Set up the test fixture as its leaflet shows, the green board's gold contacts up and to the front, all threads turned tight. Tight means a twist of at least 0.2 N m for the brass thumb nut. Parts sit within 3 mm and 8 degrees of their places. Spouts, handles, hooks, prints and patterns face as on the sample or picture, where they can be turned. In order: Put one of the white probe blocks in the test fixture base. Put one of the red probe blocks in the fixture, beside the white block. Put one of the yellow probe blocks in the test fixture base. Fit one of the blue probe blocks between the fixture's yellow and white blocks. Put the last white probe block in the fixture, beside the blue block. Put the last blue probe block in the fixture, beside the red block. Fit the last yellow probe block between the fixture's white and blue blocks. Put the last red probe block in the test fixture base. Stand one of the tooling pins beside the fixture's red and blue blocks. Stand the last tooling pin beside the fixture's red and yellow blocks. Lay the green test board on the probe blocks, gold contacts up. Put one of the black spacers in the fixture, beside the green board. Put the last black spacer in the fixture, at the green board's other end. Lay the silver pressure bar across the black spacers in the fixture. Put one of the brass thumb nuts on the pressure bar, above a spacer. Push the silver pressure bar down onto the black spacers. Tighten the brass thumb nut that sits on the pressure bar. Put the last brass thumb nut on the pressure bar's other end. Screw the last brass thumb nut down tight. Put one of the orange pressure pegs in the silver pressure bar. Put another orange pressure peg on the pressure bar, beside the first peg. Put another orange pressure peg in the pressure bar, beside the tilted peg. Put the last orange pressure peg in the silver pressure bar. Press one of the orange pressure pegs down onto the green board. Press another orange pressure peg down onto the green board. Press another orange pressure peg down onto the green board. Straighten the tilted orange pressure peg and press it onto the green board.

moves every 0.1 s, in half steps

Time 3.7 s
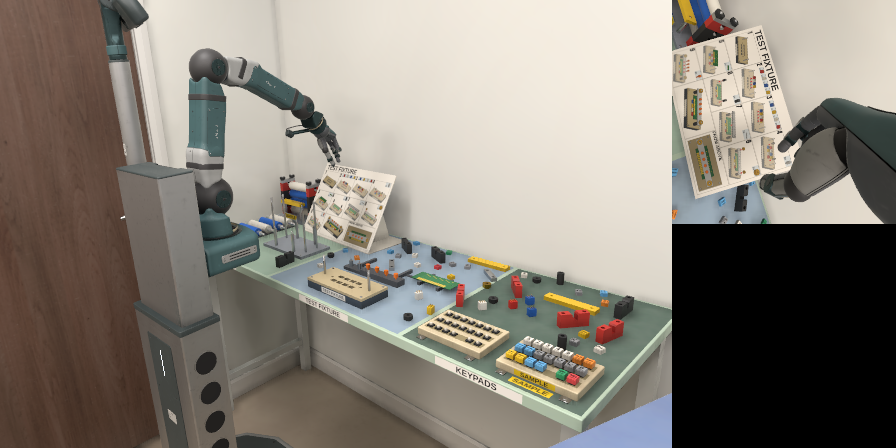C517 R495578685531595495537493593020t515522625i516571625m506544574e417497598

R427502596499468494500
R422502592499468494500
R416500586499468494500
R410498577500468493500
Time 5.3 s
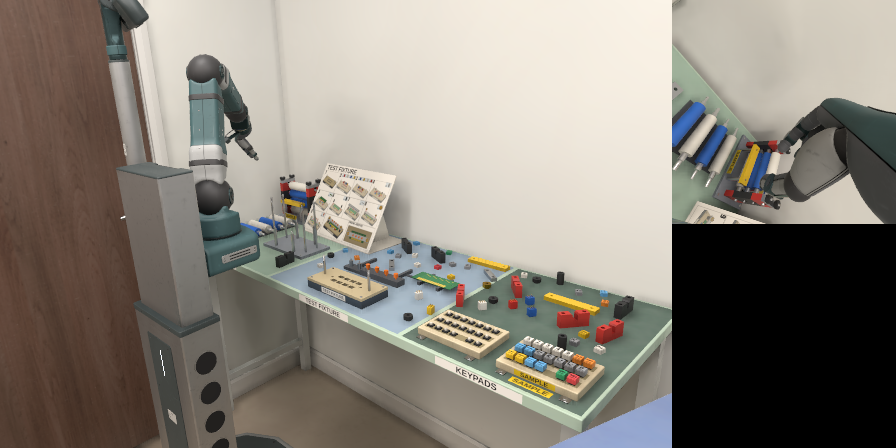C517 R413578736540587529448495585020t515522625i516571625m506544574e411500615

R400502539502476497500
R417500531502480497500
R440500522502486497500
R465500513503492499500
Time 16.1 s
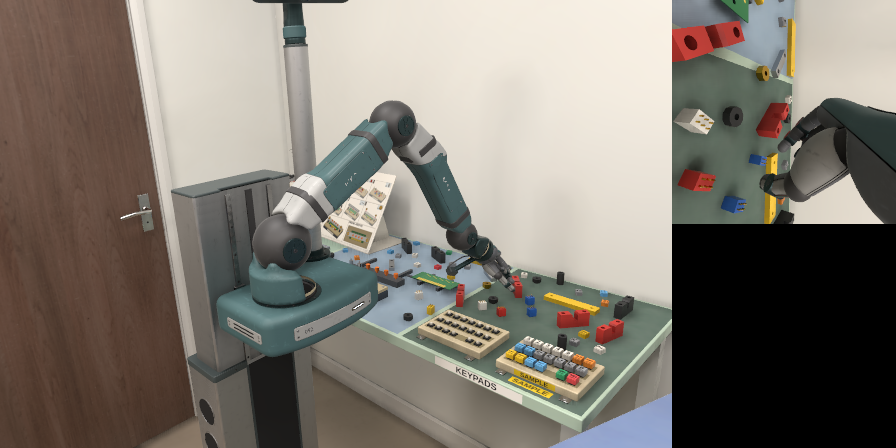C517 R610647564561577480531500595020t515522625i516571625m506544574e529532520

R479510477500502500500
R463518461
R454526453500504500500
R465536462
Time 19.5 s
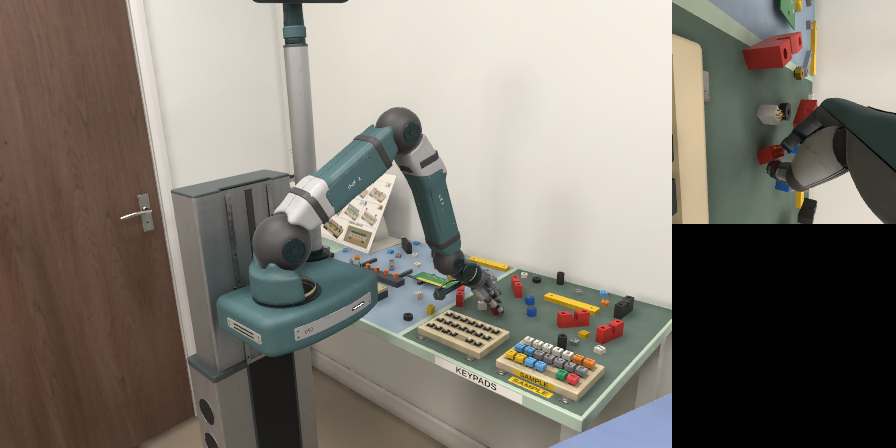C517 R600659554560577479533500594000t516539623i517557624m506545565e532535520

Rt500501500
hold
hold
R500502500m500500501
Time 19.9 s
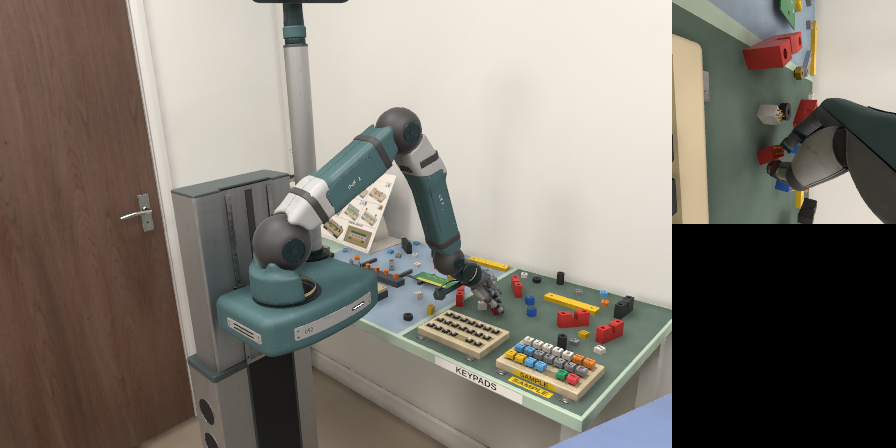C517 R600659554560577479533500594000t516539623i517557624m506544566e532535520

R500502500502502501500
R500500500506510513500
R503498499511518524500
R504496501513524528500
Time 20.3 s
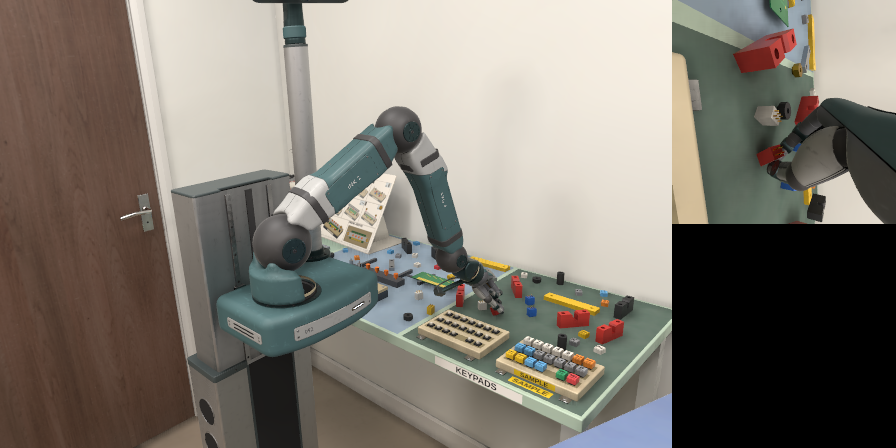C517 R600660554554581478538500593000t516539623i517557624m506544567e531534519

R504498501514526526500
R504498501513526523500t500501500
R503498499513526523500
R503498499514526522500
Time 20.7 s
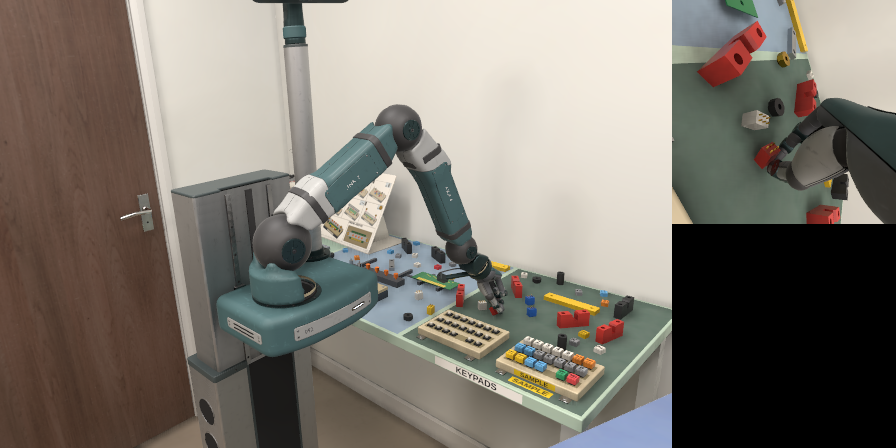C517 R600660554531593479556500583000t516540623i517556624m506544567e531534518

R503498499514528519500i500499500
R503500499515528517500
R503500499516528516500
R501500498517528514500t500501500i499498500
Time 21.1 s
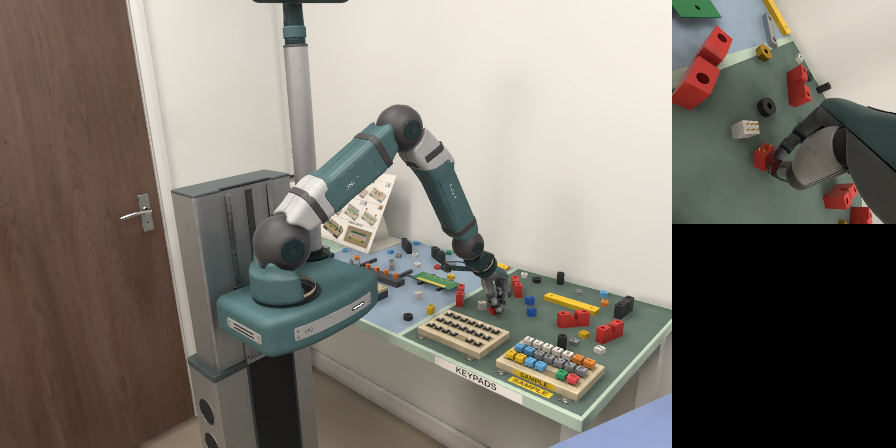C517 R600660555514598485572500569000t515540623i517556624m506544567e532534517

R501500498516528513500
R501502498516528513500
R501502498517528511500t501502500
R501502498518528509500i500498500
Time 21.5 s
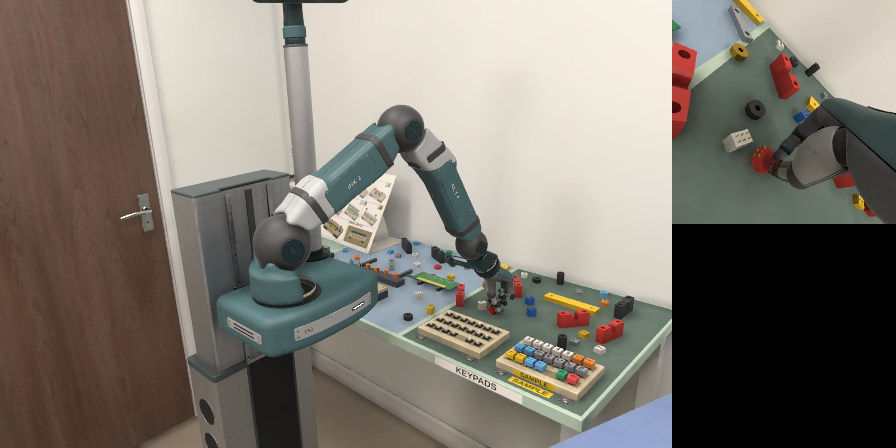C517 R600660555503600495585500553000t514540623i516555625m506544567e533534516

R501502498518530509500t501503499i500497499
R502502497518530509500
R501502496519528508500m500500499
R499502497520528506500t501502500
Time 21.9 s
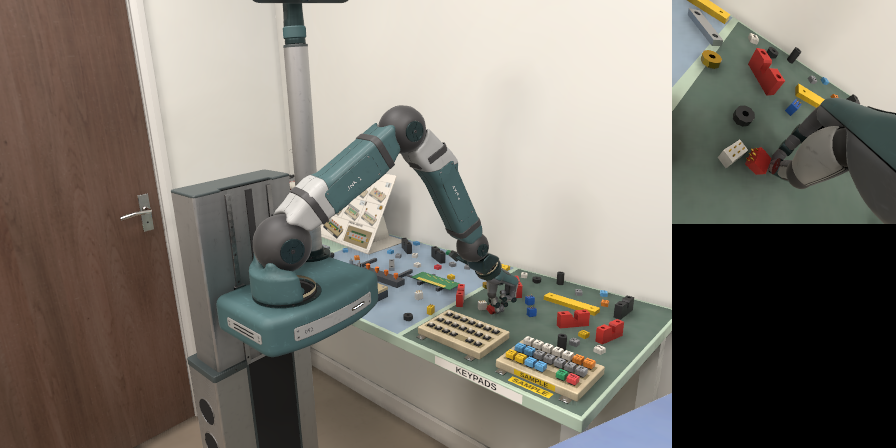C517 R600660555497600507593500536000t515541623i516553624m506544567e533534515

R499502497521528504500t501503500
R501500496521528504500t500501501i500499501m500499508
R501500496521528504500t500502501
R499502497522526503500i500497500
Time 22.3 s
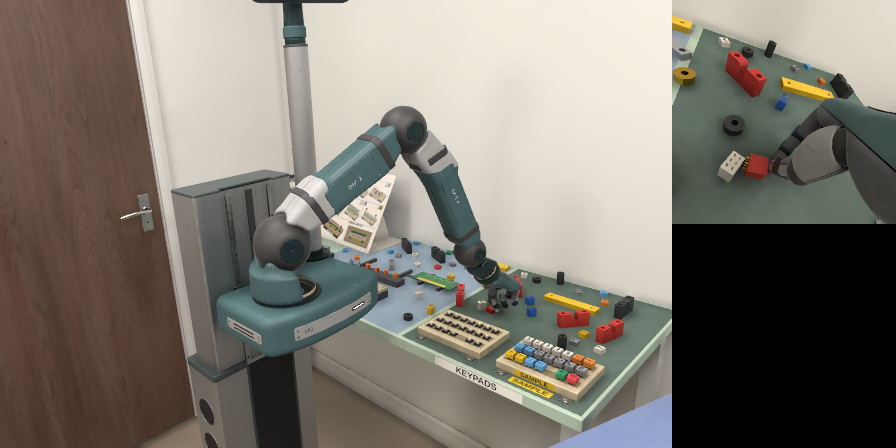C517 R600660555496597525599500513000t515541624i516554626m507543572e534534515

R498502496523526501500t501503499
R498502496522524500500t501508497i501492497m500500498
Rt501505498i501495498m500500497
Rm500500497
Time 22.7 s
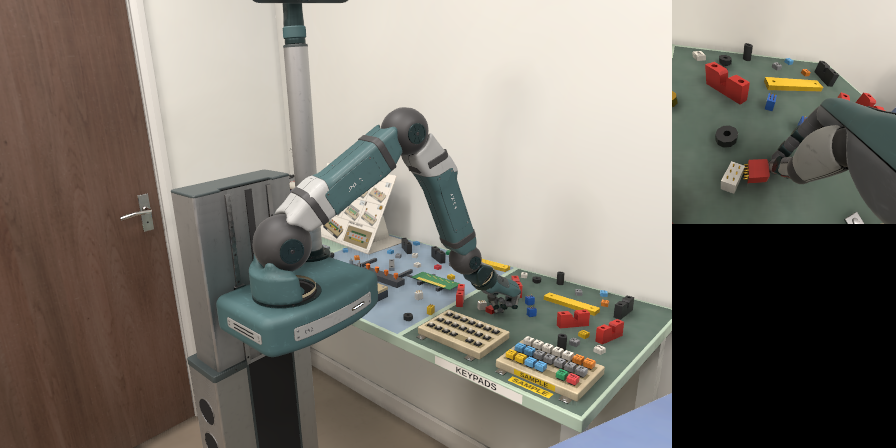C517 R600661555501592539600500497000t515542624i516553625m507543572e534535514

Rm500500497
R501494498500500500500t500502499i500498499
R503482495t500493500i499507500m500500501
R503472495500502500500t500483500i499515500m500500504
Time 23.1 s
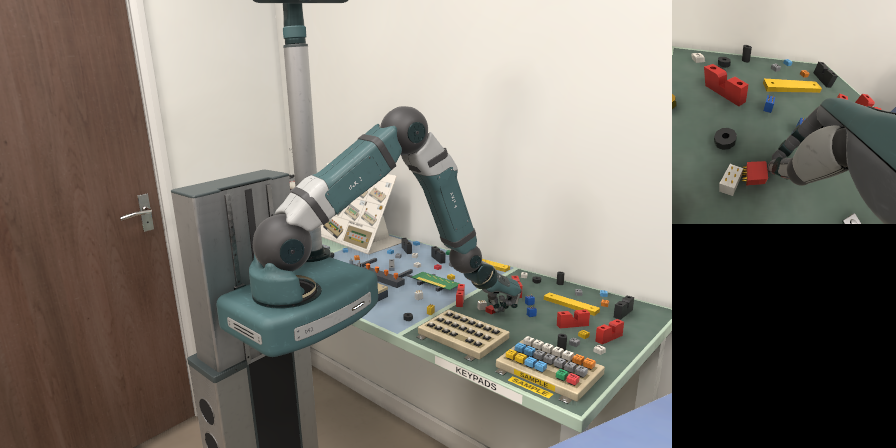C517 R600659554501592539600500497000t515541624i516554625m507543570e534534514

R502466497t500481500i499517500m500500502
R500458500498496499500m500500502
R498446503493490496500
R493450507487484494500
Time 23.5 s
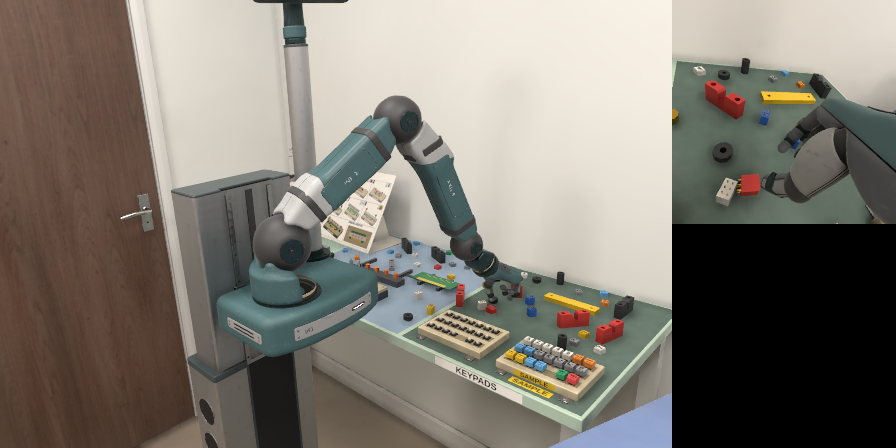C517 R601650554501593537600499500019t515523624i515571625m507543573e529528512

R491470511484476492500m500500501
R491490513481472489500
R491498513481472489500
R491498513481472489500
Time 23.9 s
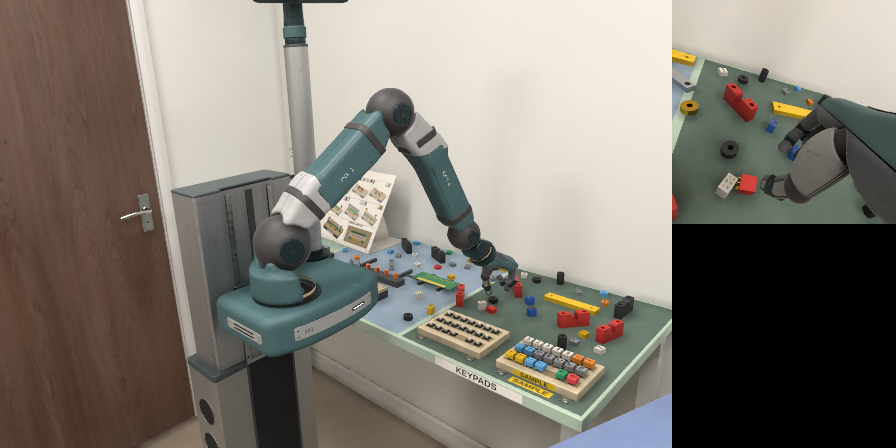C517 R599647556502597526598493517020t515522624i515571625m507543574e527525512

R489498512481472489500
R489500512479472488500
R489500512479472488500
R488500514482472488500
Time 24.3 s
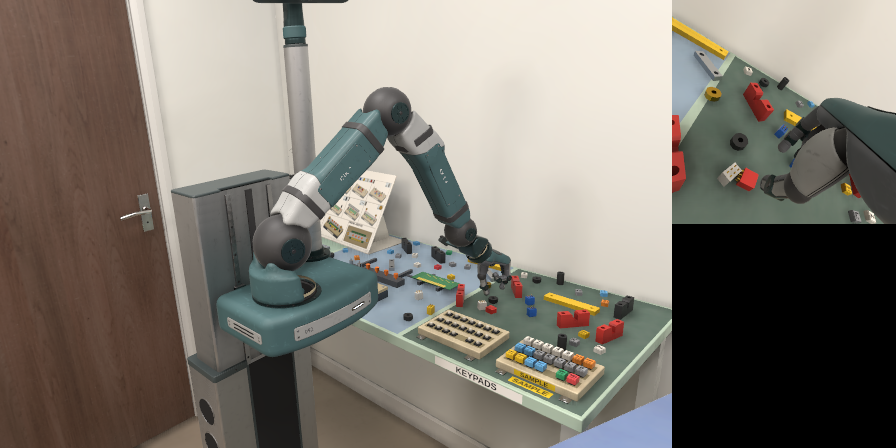C517 R597646558507599510591489541020t515522624i515571625m507543574e525524514

R488498514482472488500
R489500512480472487500
R489500512480472487500
R488500511482472488500
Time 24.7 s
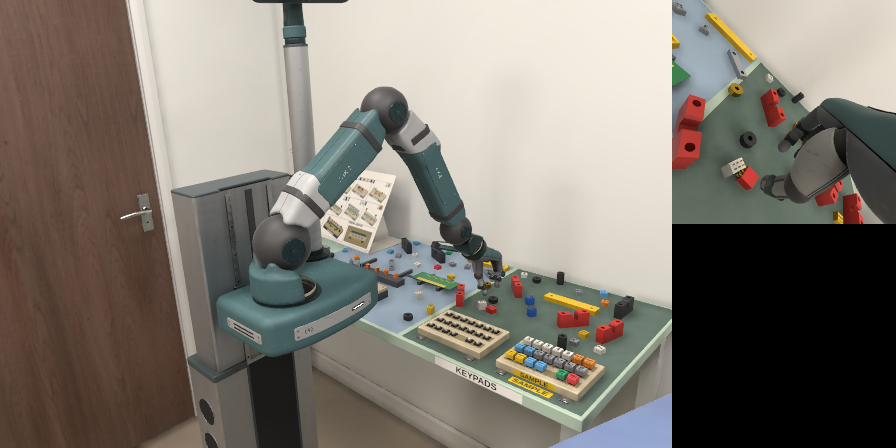C517 R595646560516599499579488560020t515522624i515571625m507543574e524524515

R488500511482472488500
R488500511482472488500
R488500511482472488500
R488500511480472487500
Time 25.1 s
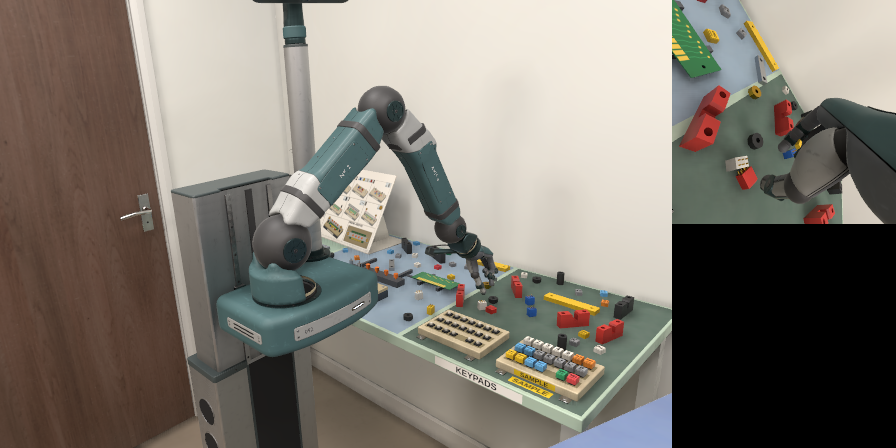C517 R593646562526596489564491577020t515522624i515571625m507543574e523524517

R488502511480472487500
R488502511482474488500
R489502509483474489500
R490500508485480490500
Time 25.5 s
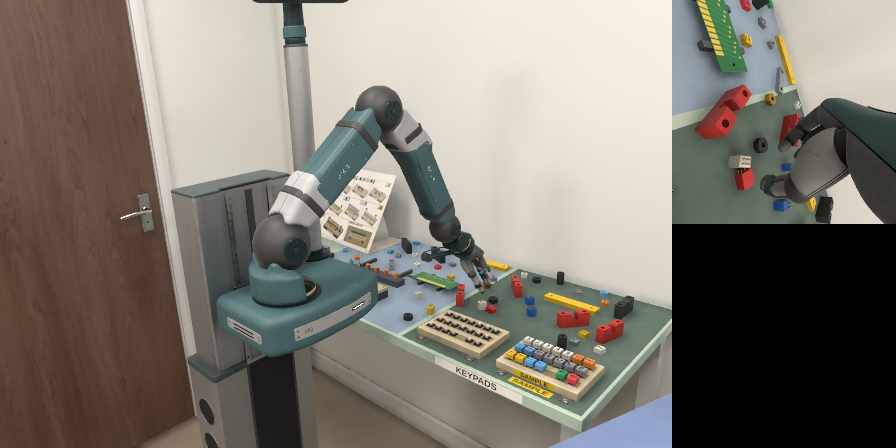C517 R591647564538591483546497589020t515522624i515571625m507543574e522524519

R494500506491486492500
R495500504496492495500
R496500502498496499500
hold
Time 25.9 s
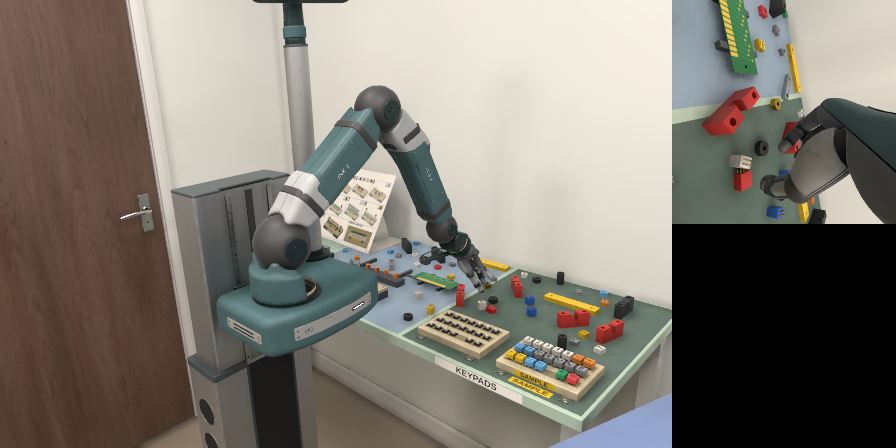C517 R590647565543589482539500592020t515522624i515571625m507543574e521523519

hold
R501500498500500500500
R501508498
R501524498
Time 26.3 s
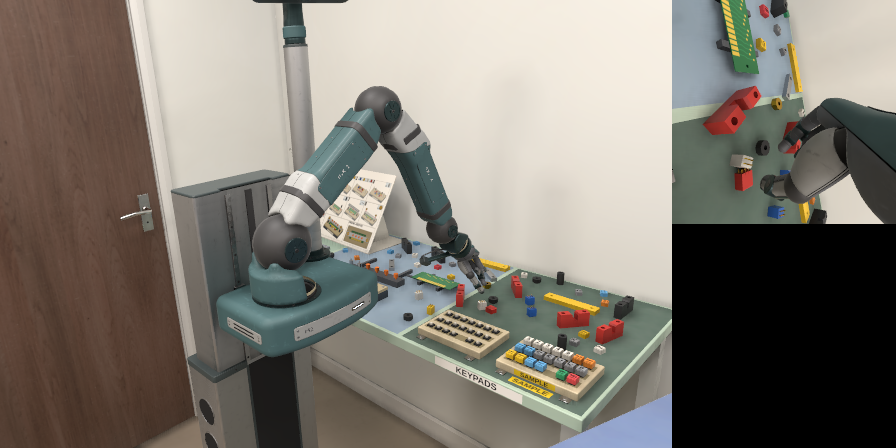C517 R590648564543588482539500592020t515522624i515571625m507543574e521524519

R500538500
R500548500
R500546500
R498536499
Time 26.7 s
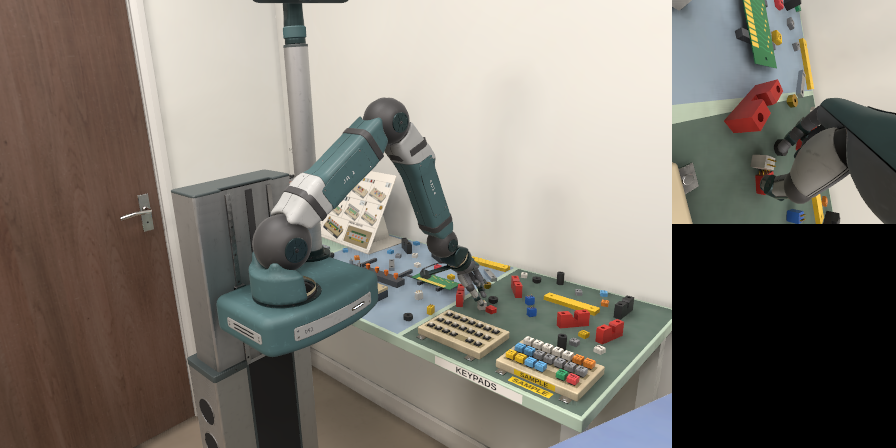C517 R590657564543589481540500592020t515522624i515571625m507543574e526530522

R498522499
hold
hold
hold
Rt501505500i500496500
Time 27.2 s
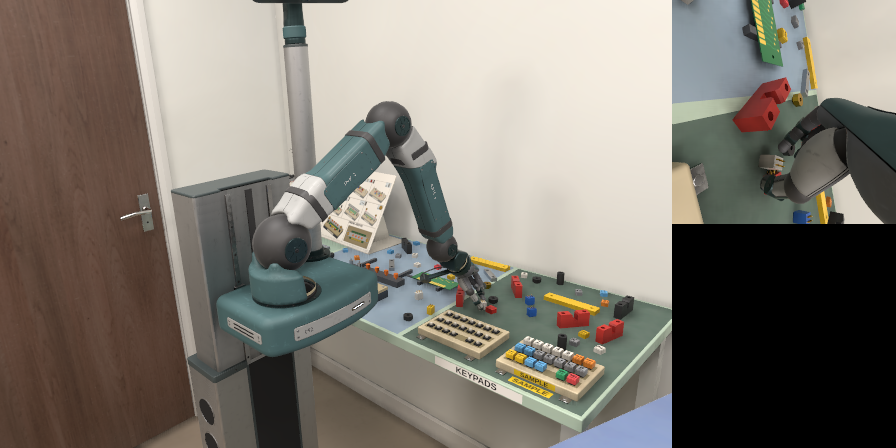C517 R590659564543588482539500592020t515522624i515571625m507543574e527532523

hold
Ri500496500
Rt500503500i500496500
Rt500503500i500496500
